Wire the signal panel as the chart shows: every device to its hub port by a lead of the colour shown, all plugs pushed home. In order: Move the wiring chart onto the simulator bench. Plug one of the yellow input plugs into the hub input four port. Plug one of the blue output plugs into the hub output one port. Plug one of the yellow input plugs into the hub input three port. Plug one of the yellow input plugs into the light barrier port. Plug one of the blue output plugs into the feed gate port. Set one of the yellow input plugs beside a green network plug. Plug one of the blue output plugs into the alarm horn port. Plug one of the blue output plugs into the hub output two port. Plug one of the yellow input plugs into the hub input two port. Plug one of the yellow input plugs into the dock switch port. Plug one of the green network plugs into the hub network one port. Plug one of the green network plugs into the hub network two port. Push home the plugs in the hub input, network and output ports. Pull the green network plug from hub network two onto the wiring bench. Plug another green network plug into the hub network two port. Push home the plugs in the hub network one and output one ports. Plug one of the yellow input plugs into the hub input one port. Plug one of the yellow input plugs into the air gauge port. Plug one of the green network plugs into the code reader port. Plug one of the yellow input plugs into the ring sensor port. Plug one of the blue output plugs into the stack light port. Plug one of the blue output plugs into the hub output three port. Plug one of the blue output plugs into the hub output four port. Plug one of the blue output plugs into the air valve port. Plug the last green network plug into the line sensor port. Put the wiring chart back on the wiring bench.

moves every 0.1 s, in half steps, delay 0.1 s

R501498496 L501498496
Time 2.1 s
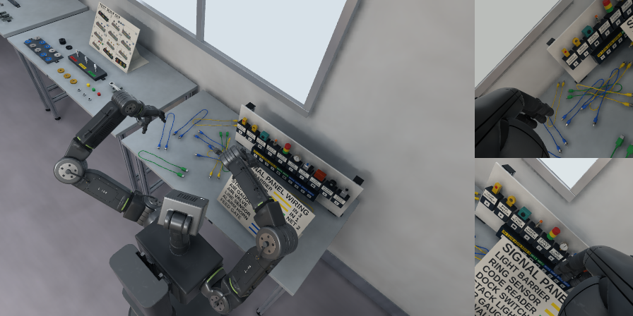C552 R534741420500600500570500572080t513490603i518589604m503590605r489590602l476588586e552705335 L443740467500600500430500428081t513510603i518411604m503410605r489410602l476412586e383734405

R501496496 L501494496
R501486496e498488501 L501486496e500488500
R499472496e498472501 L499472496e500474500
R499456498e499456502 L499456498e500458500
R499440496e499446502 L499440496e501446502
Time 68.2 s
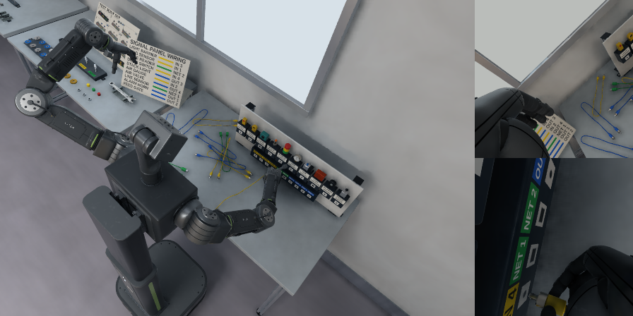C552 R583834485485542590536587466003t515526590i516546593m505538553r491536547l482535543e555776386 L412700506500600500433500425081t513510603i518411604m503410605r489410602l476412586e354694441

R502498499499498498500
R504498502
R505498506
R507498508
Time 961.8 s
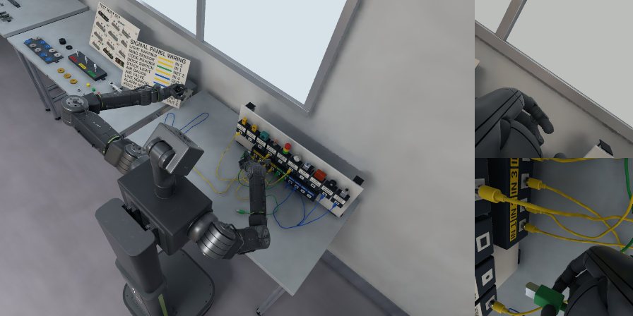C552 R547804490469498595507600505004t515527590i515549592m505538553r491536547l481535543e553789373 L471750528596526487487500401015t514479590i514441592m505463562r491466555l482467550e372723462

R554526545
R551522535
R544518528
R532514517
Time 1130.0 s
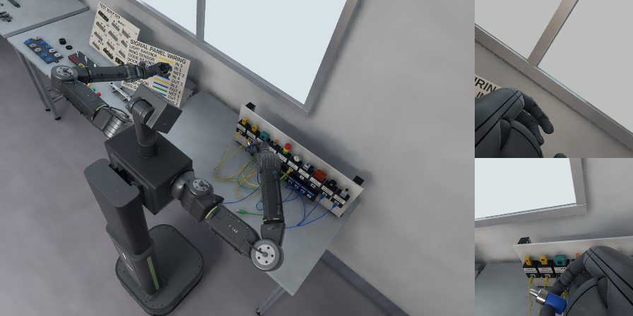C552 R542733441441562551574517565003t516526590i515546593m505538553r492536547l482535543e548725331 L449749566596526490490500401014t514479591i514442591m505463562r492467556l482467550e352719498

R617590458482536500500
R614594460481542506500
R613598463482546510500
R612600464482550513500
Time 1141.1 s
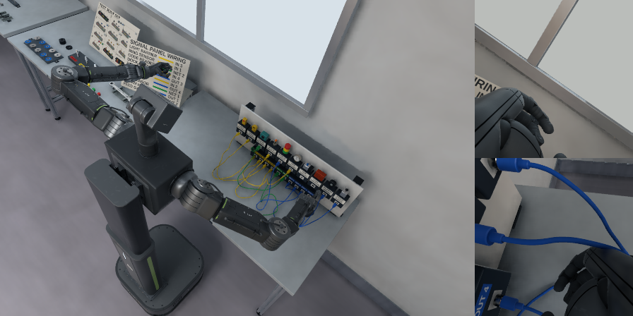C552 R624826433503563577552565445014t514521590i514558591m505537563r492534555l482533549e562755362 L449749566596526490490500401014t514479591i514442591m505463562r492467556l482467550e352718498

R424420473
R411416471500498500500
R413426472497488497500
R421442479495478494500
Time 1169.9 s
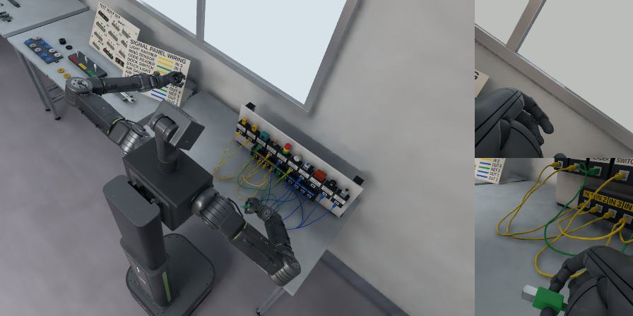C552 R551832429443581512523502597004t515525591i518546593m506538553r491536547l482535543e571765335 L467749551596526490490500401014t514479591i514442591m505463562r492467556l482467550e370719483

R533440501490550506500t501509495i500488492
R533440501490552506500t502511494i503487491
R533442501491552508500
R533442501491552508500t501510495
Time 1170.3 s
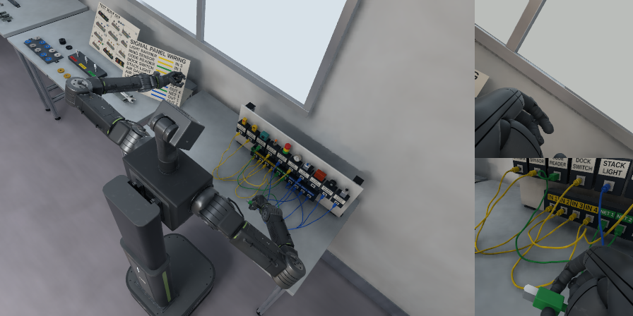C552 R556823429445581521547509588004t515525591i516546593m506538553r491536547l482535543e572757331 L467749551596526490490500401014t514479591i514442591m505463562r492467556l482467550e370719483

R533442501491552508500
R534442503491552508500
R534442503492554507500
R534444500494554508500
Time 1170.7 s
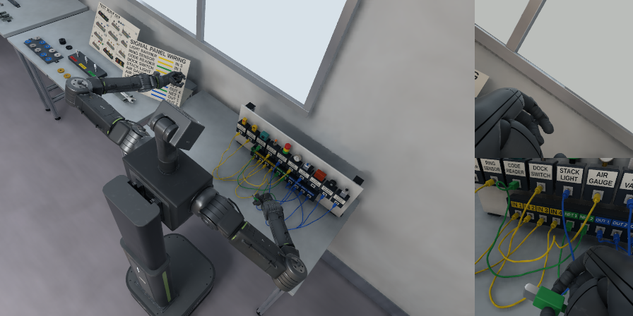C552 R561814430449580531568515571004t515525591i515546593m506538553r491536547l482535543e572753328 L467749551596526490490500401014t514479591i514442591m505463562r492467556l482467550e370719483

R534444500495554510500
R536448498494552511500
R539452496494552511500
R542456493495552512500
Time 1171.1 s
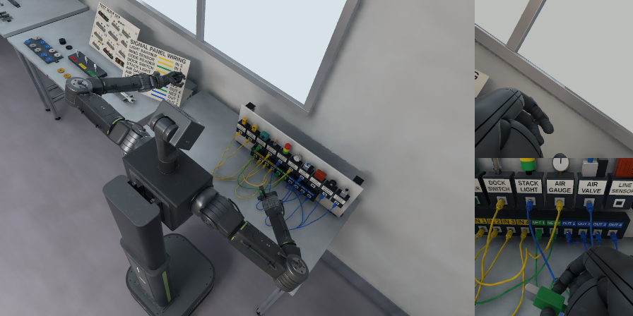C552 R567806430456579542584521549004t515525591i515546593m506538553r491536547l482535543e572750326 L467749551596526490490500401014t514479591i514442591m505463562r492467556l482467550e370719483

R540464492493548516500
R539470490493544522500
R539476490492542528500t501508496i503489493
R541480489493540532500t501504498i502492496
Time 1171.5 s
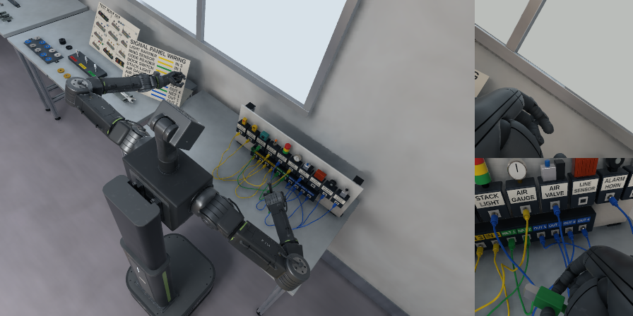C552 R573800430460577550592531526004t515525591i515546593m506538553r491536547l482535543e573748327 L467749551596526490490500401014t514479591i514442591m505463562r492467556l482467550e370719483

R541484486494540536500
R542488485496540535500t500504498i502492495
R542490485499540535500m500500501
R544492483499540535500
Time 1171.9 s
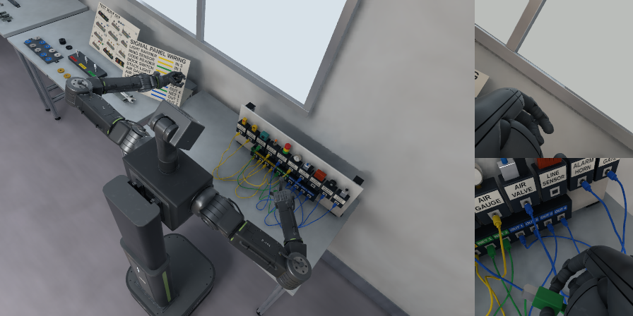C552 R580798428458571557588548505004t515525591i517546593m506538553r491536547l482535543e573746327 L467749551596526490490500401014t514479591i514442591m505463562r492467556l482467550e370719483

R544492483502538536500
R544492481503538534500t501505498i500491495r500500501
R545492482505538533500
R542494482506540534500i500492495
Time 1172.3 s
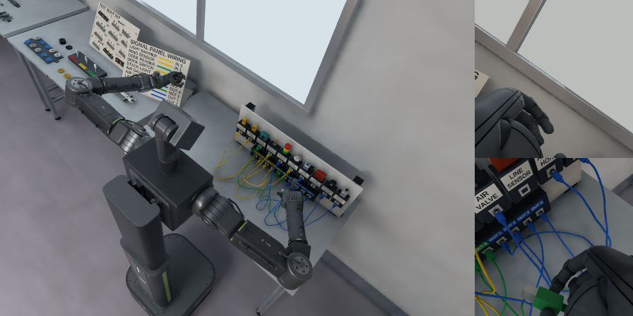C552 R586796426458563566577563489004t515525591i517546593m506538553r491536547l482535543e573743326 L467749551596526490490500401014t514479591i514442591m505463562r492467556l482467550e370719483

R542496485509540535500
R542498488510540533500t501506497i501491494
R540500492513540534500t500507497i501490494r500500499
R539502493515538532500t500508496i501489493m500500499
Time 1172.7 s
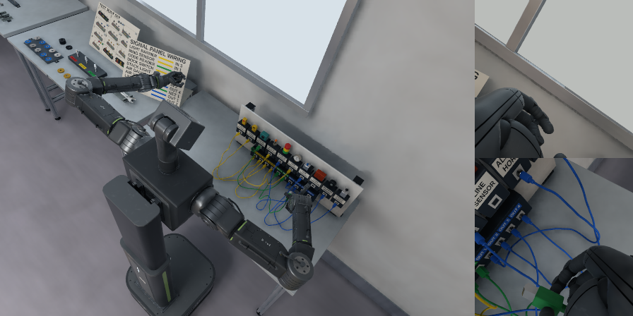C552 R593796424462552577560577478004t516525591i518546593m506538553r491536548l482535543e573741325 L467749551596526490490500401014t514479591i514442591m505463562r492467556l482467550e370719483

R541506499516534534500t501509496i499488492
R546510505518528537500t502510495i498487491
R551518514521522540500t502511495i501487491
R555524524524516543500
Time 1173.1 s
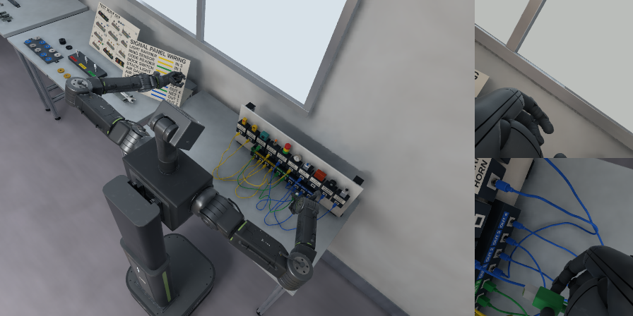C552 R600796425468539587541588476004t515525591i516546593m506538553r491536547l482535543e573742325 L467749551596526490490500401014t514479591i514442591m505463562r492467556l482467550e370719483

R554532532527514543500
R554536541527512543500
R550538546528512542500
R550540549527510540500
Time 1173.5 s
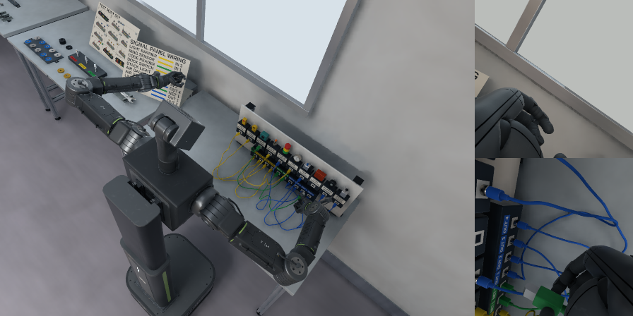C552 R609800430468519593518597486004t516525591i516546593m506538553r491536547l482535543e573755331 L467749551596526490490500401014t514479591i514442591m505463562r492467556l482467550e370719483

R546538550522508531500
R543534550
R540532550
R539528548e514518583
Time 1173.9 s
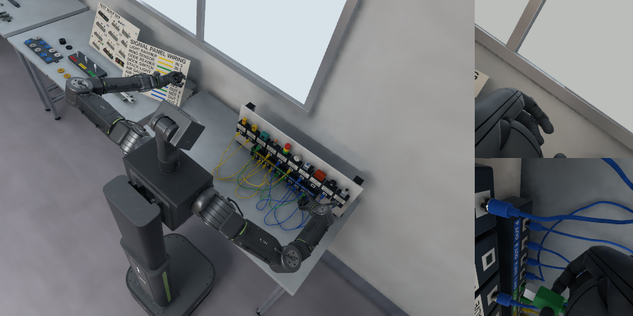C552 R616806438469504595501600497004t516525591i516546593m506538553r491536547l482535543e573768344 L467749551596526490490500401014t514479591i514442591m505463562r492467556l482467550e370719483

R535524541e514508575
R529520533e514502562
R520512523
hold
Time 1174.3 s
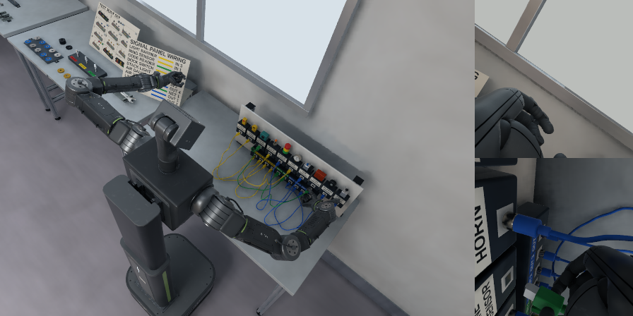C552 R621810444470503595501600497004t516525591i516546593m506538553r491536547l482535543e575770355 L467749551596526490490500401014t514479591i514442591m505463562r492467556l482467550e370718483

Rt501510495i502488492
R500500500t501506497i502491495
Rt501505497i501492495
Rt501505498
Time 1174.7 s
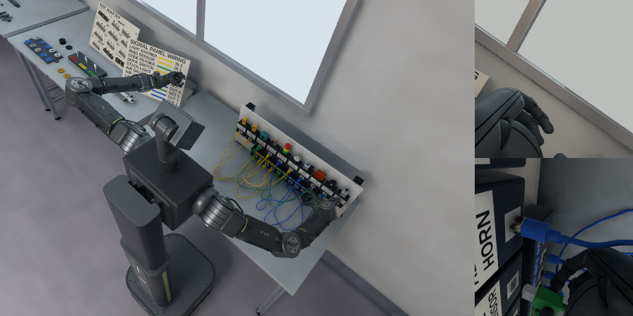C552 R622810445470503595501600497004t516525591i519546593m506538553r491536547l482535543e576770358 L467749551596526490490500401014t514479591i514442591m505463562r492467556l482467550e370718483

Rm500500501
hold
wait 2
R504496502498498494500
R508496506494496487500
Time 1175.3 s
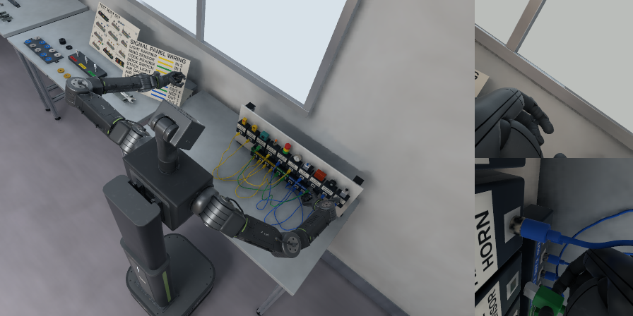C552 R622810445470503595501600497004t516525591i515546593m506538553r491536547l482535543e576771358 L467749551596526490490500401014t514479591i514442591m505463562r492467556l482467550e370718483

R509494511494496487500
R510496512
R509496511
R508498509
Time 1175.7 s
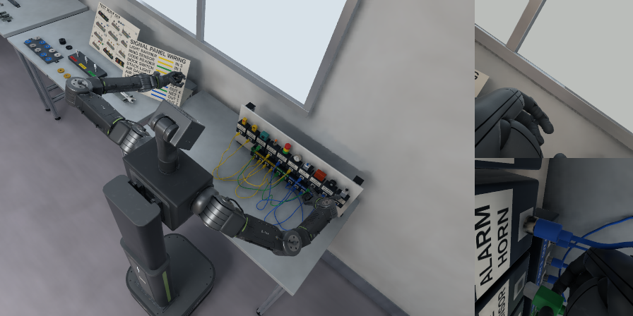C552 R624810447469507595507600494004t517525591i515546593m506538553r491536547l482535543e577770360 L467749551596526490490500401014t514479591i514442591m505463562r492467556l482467550e370718483

hold
hold
hold
Rt499506497i502491495
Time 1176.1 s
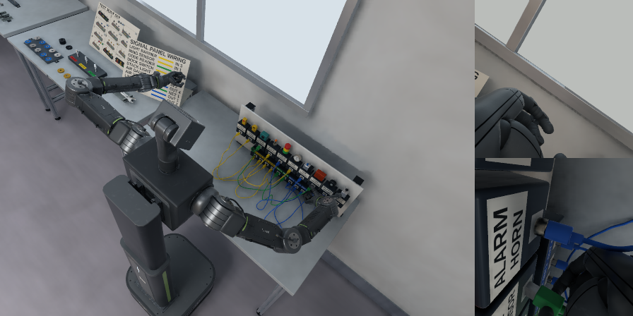C552 R625810448469508595507600494004t516525591i515546593m506538553r491536547l482535543e577769362 L467749551596526490490500401014t514479591i514442591m505463562r492467556l482467550e370718483

Rt499507497i502490494
Rt499508496i502489493m500500499
Rt500509496i502488492
Rt500510495i501487491
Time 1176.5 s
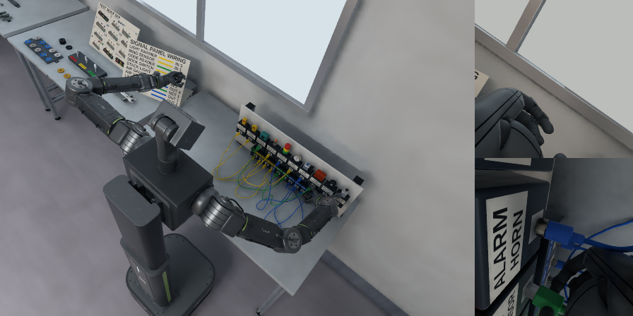C552 R625810448469508595507600494004t516525591i517546593m506538553r491536547l482535543e577769362 L467749551596526490490500401014t514479591i514442591m505463562r492467556l482467550e370718483

hold
Rt500507497i502489494
R502500496500496500500t500508496i503488492
R506500495502490499500t500512494i503486490
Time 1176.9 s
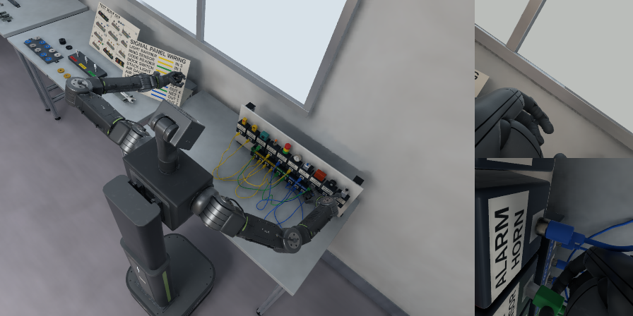C552 R625810448469508595507600494004t516525591i516546593m506538552r491536547l482535543e577769362 L467749551596526490490500401014t514479591i514442591m505463562r492467556l482467550e370718483

R507498496502488499500t500514493i503484488
Rt500512494i503485490
R507496502t501514493i504484488
R508496503t501516491i504482486
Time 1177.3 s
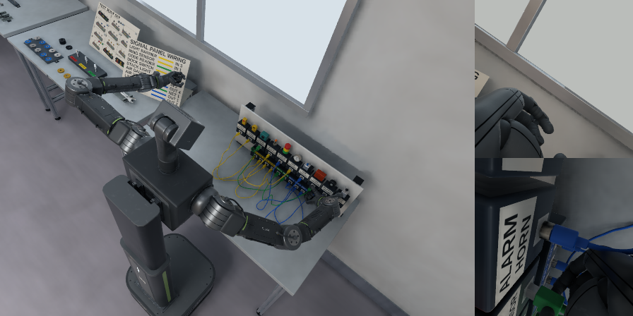C552 R625810448464508593508600495004t516525591i516546593m506538552r491536547l482535543e577769365 L466749551596526490490500401014t514479591i514442591m505463562r492467556l482467550e370718483

R508494506t502518490i505480484
R509496508t502520489i505479483
R511496509t502521488i506478482
R511496509
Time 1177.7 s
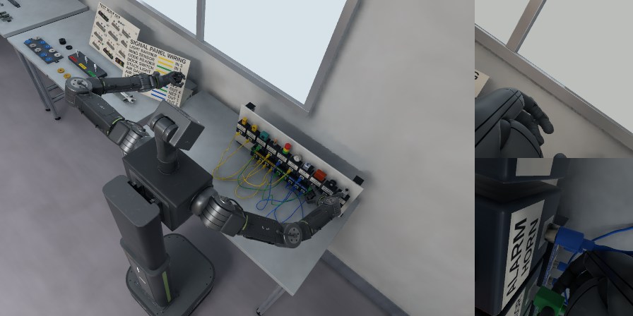C552 R626810448463508593508600495004t515525591i515546593m506538552r491536547l482535543e578769367 L466749550596526490490500401014t514479591i514442591m505463562r492467556l482467550e370719483

R512494511500500500500
R513494512
R513494512
hold
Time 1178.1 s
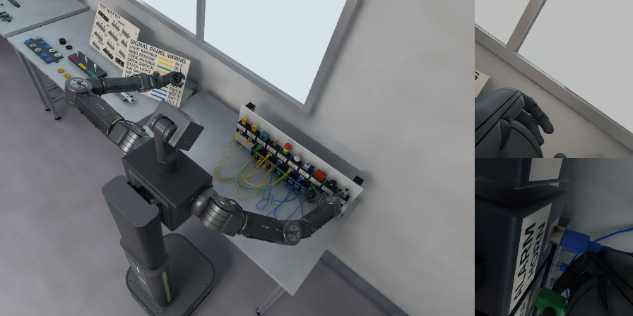C552 R627810449464508593507600494004t513526591i515547594m506538552r491536547l482535543e578768370 L466749550596526490490500401014t514479591i514442591m505463562r492467556l482467550e370719483

hold
hold
hold
R505496503t503516491i504482487
R503496503500500500500t501506497i501493496
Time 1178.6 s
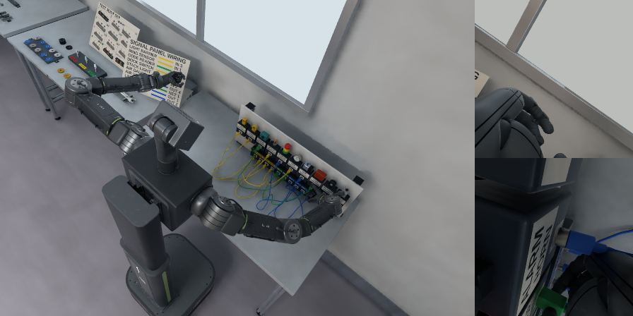C552 R628810450464508593507600494004t513526591i515547594m506538552r491536547l482535543e578768371 L466749550596526490490500401014t514479591i514442591m505463562r492467556l482467550e370719483

R501498502t500499500i500501500
R500498500t500498500
R499500498t500497501i500501500
R496500495t500497500i500501499
